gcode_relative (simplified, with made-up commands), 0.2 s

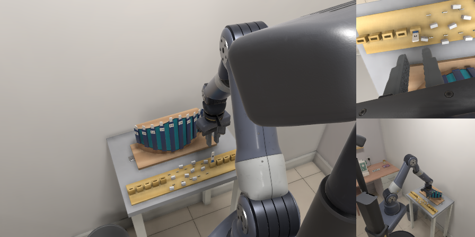R 407 -238 139, -1 0 -100, 30 96 0, 21. Base. Camera -66 370 976, 53 -50 -68, -71 -70 -4

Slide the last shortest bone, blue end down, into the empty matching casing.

G91 G1 X-7.0 Y3.6 Z-22.3 A0.0 B0.0 C-5.4 S21.3
